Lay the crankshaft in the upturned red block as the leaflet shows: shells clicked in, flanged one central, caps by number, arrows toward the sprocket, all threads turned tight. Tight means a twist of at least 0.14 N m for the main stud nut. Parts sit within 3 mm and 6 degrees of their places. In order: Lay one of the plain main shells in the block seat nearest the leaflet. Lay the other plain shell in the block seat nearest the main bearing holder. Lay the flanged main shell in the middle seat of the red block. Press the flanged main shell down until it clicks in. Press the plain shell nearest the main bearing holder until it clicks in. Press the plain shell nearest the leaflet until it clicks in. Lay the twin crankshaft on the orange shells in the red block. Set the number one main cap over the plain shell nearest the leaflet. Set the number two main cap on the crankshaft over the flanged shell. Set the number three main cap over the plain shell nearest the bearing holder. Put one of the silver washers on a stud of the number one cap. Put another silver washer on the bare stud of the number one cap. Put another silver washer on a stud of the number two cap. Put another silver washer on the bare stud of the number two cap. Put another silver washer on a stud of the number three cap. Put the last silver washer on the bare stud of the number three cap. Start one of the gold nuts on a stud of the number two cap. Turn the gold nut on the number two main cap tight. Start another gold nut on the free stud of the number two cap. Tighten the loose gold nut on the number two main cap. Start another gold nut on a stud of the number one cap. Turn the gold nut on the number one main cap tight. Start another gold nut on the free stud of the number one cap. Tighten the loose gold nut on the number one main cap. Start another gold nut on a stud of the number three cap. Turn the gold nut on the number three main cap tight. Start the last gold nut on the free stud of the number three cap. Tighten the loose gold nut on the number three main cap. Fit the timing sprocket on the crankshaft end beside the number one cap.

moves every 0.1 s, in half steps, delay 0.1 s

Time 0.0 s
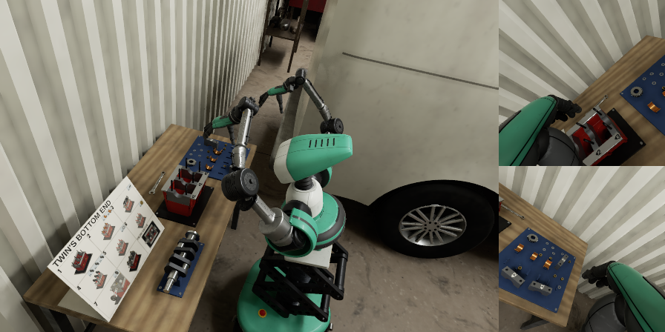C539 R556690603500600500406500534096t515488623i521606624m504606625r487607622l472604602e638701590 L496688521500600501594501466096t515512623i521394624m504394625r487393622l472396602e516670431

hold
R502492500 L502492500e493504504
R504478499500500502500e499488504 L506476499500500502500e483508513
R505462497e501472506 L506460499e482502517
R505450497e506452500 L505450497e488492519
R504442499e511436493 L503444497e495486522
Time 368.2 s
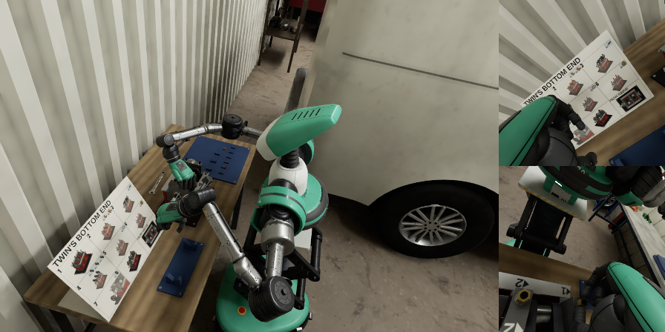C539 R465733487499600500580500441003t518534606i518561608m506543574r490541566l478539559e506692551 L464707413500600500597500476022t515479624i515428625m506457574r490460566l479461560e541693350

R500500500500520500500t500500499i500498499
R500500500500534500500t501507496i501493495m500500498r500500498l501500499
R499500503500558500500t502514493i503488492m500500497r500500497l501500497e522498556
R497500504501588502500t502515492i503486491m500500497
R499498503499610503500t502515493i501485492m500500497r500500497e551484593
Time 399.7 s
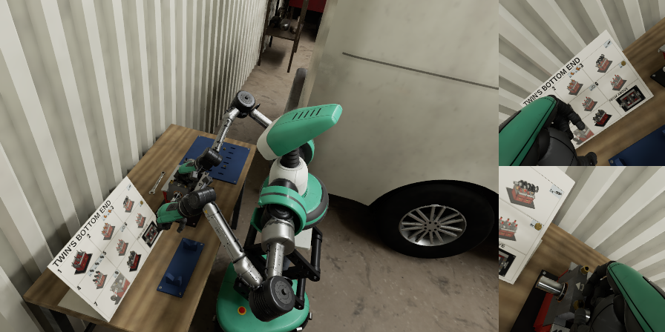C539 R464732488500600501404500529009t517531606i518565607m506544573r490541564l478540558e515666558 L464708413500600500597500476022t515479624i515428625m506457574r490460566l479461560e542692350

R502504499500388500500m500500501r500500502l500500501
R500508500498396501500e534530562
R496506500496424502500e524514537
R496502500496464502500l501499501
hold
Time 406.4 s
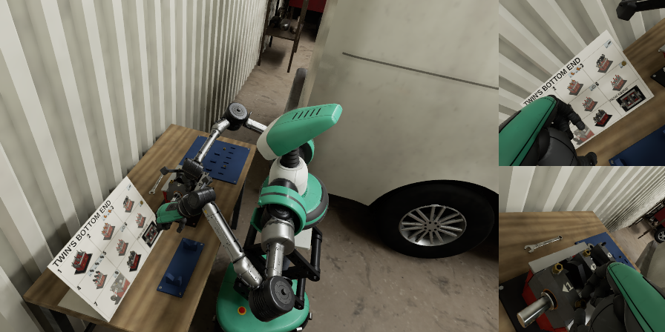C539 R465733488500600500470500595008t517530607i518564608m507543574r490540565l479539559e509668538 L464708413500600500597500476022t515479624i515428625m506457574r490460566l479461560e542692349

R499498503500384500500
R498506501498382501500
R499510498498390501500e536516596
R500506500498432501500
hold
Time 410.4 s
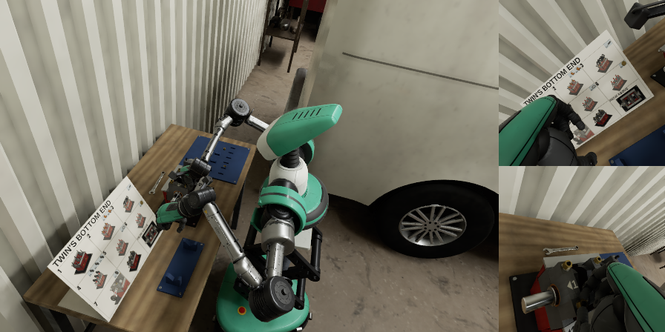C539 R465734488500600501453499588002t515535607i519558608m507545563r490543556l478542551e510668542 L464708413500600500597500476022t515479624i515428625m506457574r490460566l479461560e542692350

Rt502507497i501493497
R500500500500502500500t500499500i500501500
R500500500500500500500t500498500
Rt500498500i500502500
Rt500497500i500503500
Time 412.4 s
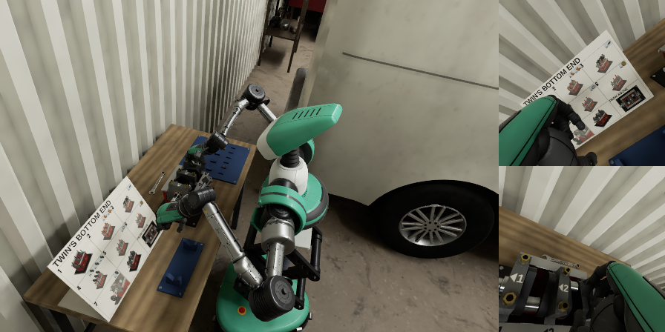C539 R472724514500600501414500551010t517529607i517565608m507544574r490540565l478539559e527663573 L464707413500600500597500476022t515479624i515428625m506457574r490460566l479461560e542692349

R538494622499424498500e668574622
R533494622500426500500
R531506618500428500500
R531518612500428500500
R528530606500430500500
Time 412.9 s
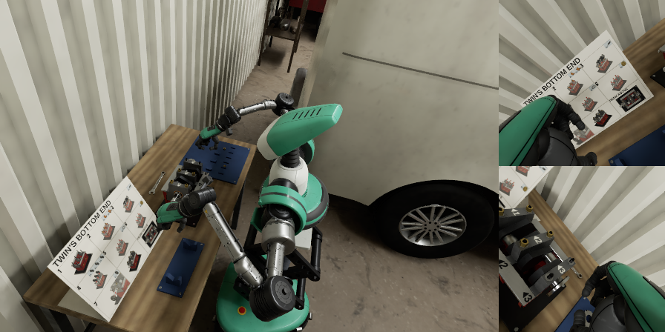C539 R481724547500600501401500484010t517529607i517565608m507544574r490540566l478539559e569683602 L464707413500600500597500476022t515479624i515428625m506457574r490460566l479461560e542692349

R526540603500430500500
R526548603501430502500
R529556604501428502500
R530562605502426499500
R528564606502424499500
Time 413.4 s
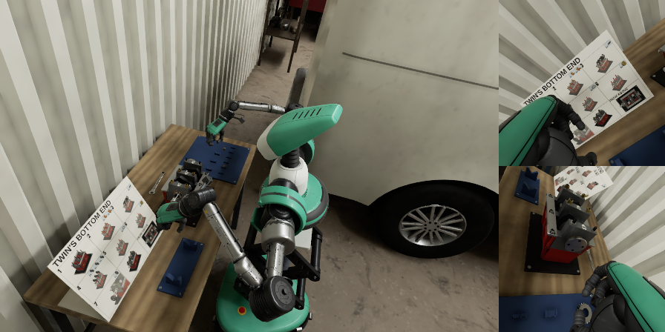C539 R488735572499600500427499431010t517529607i517565608m507544574r490540566l478539559e587694602 L464707413500600500597500476022t515479624i515428625m506457574r490460566l479461560e542692349

R528564606502422499500
R530564605502422499500e435488504
R531564607502422499500e420486500
R529564608502420499500e406492493
R526566598504428498500e408504488
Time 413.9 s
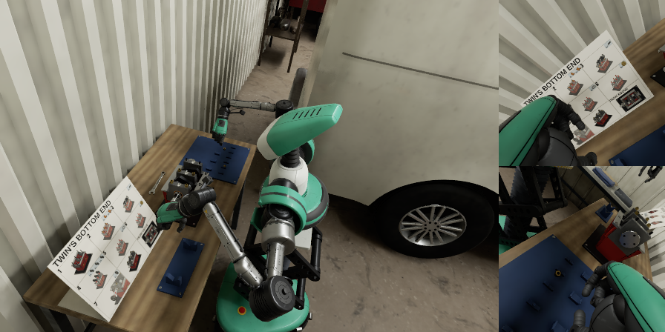C539 R497755604498600499498499400010t517529607i517565608m507544574r490540566l478539559e574692603 L464707413499600500597500476022t515479624i515428625m506457574r490460566l479461560e542692349

R520570579504442498500e417518484
R514566553504458498500e432520483
R507556525504478498500
R502536508504492498500
R501516502
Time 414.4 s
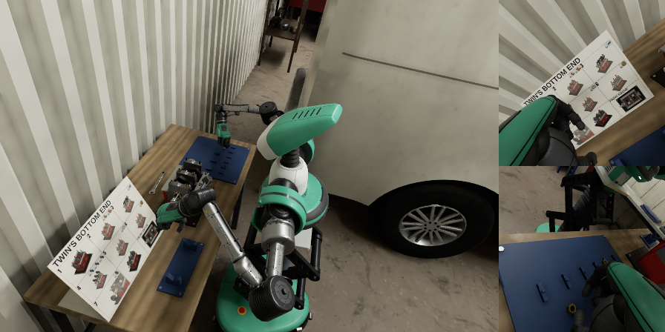C539 R501770620499600499535499406010t517529607i517565608m507544574r490540566l478539559e554696600 L464707413500600500597500476022t515479624i515428625m506457574r490460566l479461560e542692349

R500504500502498499500
R499500498
hold
hold
R498514501500502500500
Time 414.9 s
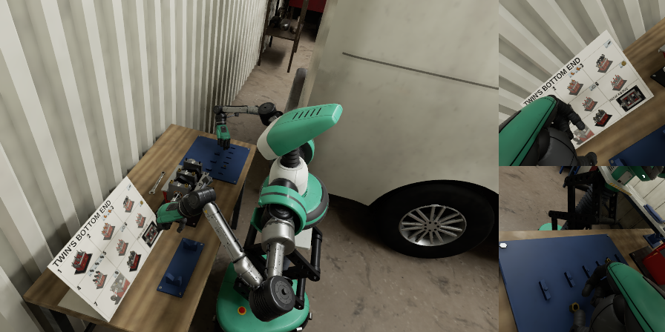C539 R502773620499600500537500407010t517529607i517565608m507544574r490540566l478539559e553697599 L464708413500600500597500476022t515479624i515428625m506457574r490460566l479461560e542692349

R498528501
R500530500
R500524500
R500512500
hold
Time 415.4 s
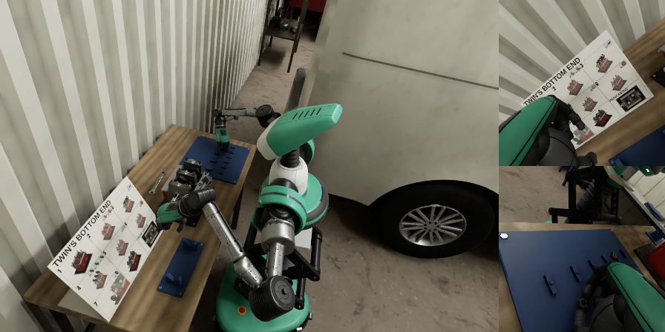C539 R501779620500600499536500407010t517529607i517565608m507544574r490540566l478539559e551700598 L464708413500600500597500476022t515479624i515428625m506457574r490460566l479461560e542692349

hold
Rt501505500i501495500
hold
hold
Ri500495500
Ri500495500
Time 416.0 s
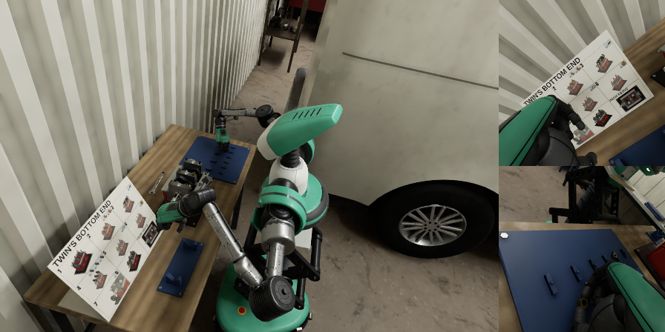C539 R501779620499600500536500407003t518533607i518560608m507544574r490540566l478539559e551700598 L464707413500600500597500476022t515479624i515428625m506457574r490460566l479461560e542692349

Rt500498499i500499500
Rt500501498i500499498m500500499r500500499l501500499
Rt500503497i500498497m500500497r500500497l501500497
R500494500
R500478500t500504499i500496499m500500497r500500497
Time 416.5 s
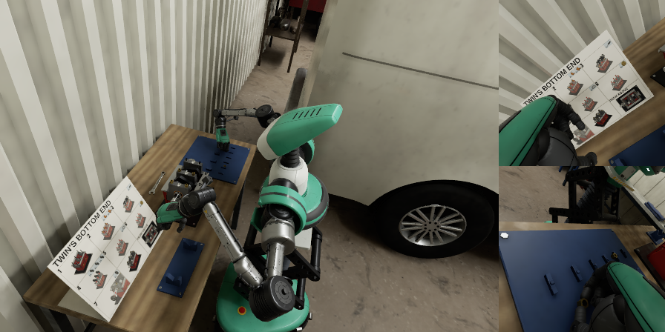C539 R501779620500600500536500407002t518534605i518558607m507544572r490540564l479539558e551700598 L464708413500600500597500476022t515479624i515428625m506457574r490460566l479461560e542692349

R498458496i501496499m500500497r500500497l501500498
R495440489500498500500m500500497l501500498
R486432471500494500500i501495498m500500497r500500497l500500498e519466507
R473428442500488500500m500500497r500500497l500500498e511462504
R462428420500482500500
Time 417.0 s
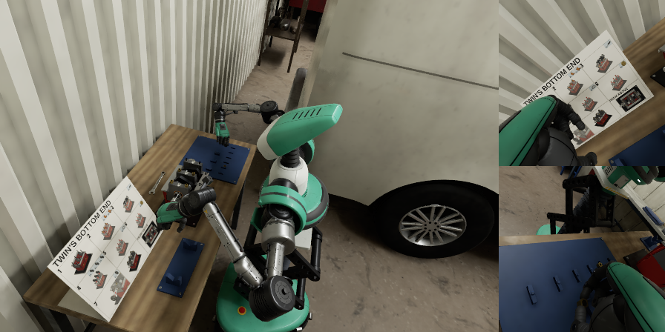C539 R499765615499600500539500408002t518534606i519558608m507544568r490540560l479539555e555694600 L464707413500600500597500476022t515479624i515428625m506457574r490460566l479461560e542692349

R456430406500480500500t501504498m500500497r500501498l500501498
R450432400497478499500
R450432398497478499500e459472484
R450432398499478498500m500501498r499501499l500501499e454468477
R450432400500478500500e450468473
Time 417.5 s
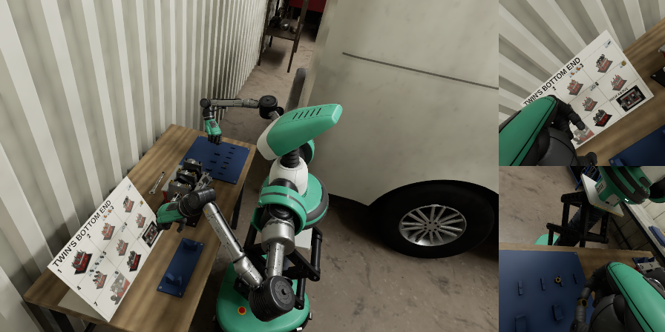C539 R486746589499600500557500418002t518534606i519558608m507544564r490540558l479540552e551687598 L464708413500600500597500476022t515479624i515428625m506457574r490460566l479461560e542692349

R452432399498478501500e445472468
R452434399498476501500r500501499l500501499e439470460
R450436398500476500500e434472449
R449440396500478500500e429474443
R447456392500478500500r500502499e428480432
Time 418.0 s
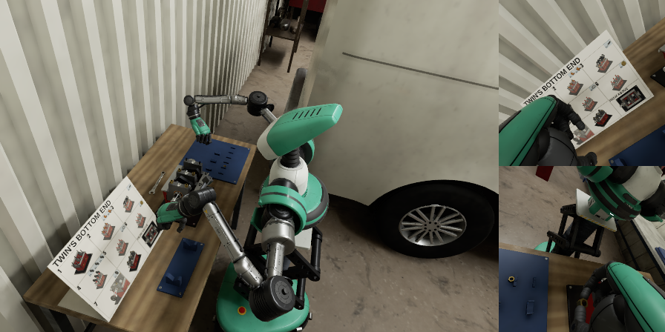C539 R473728561499600500573501432002t518534606i519558608m507545563r490542556l478542551e535678588 L464707413500600500597500476022t515479624i515428625m506457574r490460566l479461560e542692349

R447478392500478500500e428492423
R452496399498480501500e433500423
R459510413498484501500e447506430
R470520437498488501500
R483530464500492500500
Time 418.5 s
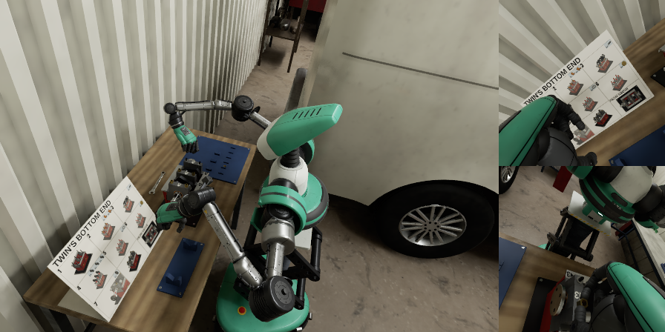C539 R461724536500600499584500446002t518534606i519558608m507545563r490543556l478542551e517676568 L464707413500600500597500476022t515479624i515428625m506457574r490460566l479461560e542692349

R491524486
R498514496
R500502500499500503500
hold
hold
